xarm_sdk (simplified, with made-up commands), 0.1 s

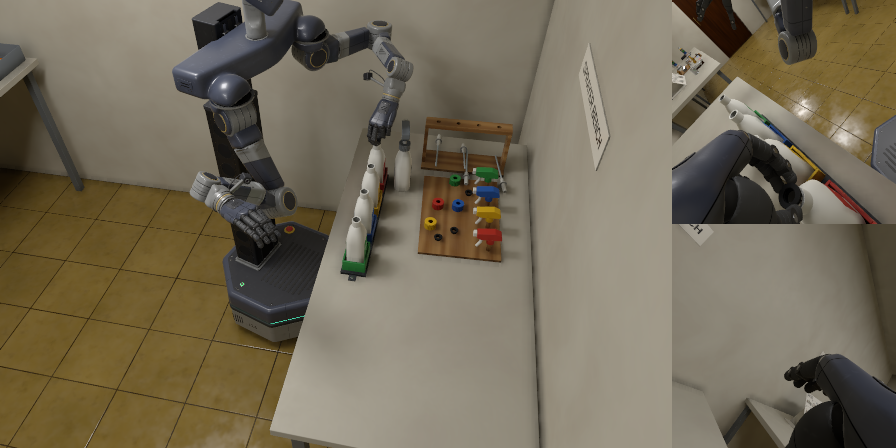R 381 -498 309, 74 -20 -65, 62 -17 76, 96, tips 15 -12 123, 21 106 124, 4 106 125, -13 107 122, -28 104 102. L 376 138 206, -1 0 -100, 0 100 0, 19, tips 15 -30 124, 24 -64 126, 6 -63 124, -11 -43 56, -22 -42 51. Base. Camera 1036 -1242 1331, -37 61 -71, 87 50 -3
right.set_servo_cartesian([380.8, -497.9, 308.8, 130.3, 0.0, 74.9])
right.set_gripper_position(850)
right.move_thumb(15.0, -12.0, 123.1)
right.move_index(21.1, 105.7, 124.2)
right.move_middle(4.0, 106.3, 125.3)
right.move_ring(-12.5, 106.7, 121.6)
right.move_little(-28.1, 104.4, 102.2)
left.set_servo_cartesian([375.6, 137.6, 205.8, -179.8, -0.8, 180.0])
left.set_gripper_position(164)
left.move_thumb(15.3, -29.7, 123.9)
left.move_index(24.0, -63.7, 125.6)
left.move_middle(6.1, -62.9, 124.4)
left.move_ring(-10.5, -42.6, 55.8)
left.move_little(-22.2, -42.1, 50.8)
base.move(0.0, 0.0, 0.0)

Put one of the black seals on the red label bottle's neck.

right.set_servo_cartesian([381.0, -498.0, 308.6, 130.3, 0.0, 74.9])
right.move_thumb(14.9, -12.0, 123.1)
right.move_ring(-12.6, 106.7, 121.6)
left.set_servo_cartesian([375.5, 137.5, 204.2, -179.8, -0.8, 177.6])
left.set_gripper_position(37)
left.move_thumb(16.9, -43.0, 120.4)
left.move_index(22.6, -55.4, 123.3)
left.move_middle(5.9, -57.8, 122.6)
left.move_ring(-10.3, -42.4, 55.8)
left.move_little(-21.6, -41.7, 51.2)
